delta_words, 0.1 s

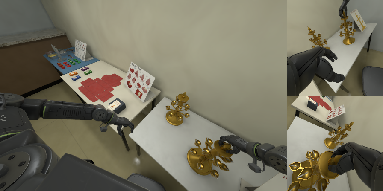R 419 543 152, 1 100 -2, -28 2 96, 21, tips 13 22 105, 20 55 106, 5 57 105, -8 34 49, -18 34 44. L -102 559 239, 13 94 -32, -93 0 -37, 50, tips 13 -8 105, 20 -70 105, 5 -71 105, -8 -34 55, -18 -33 50. Base. Camera 1583, 0 72 70, 100 0 0

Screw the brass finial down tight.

R away 1 tipaway 1 cw 27 close 15t501515496i499492498m500493498r500501499l500501499 L right 1 open 1t500500500i500500500m500500500r500500500l500500500 B500500500
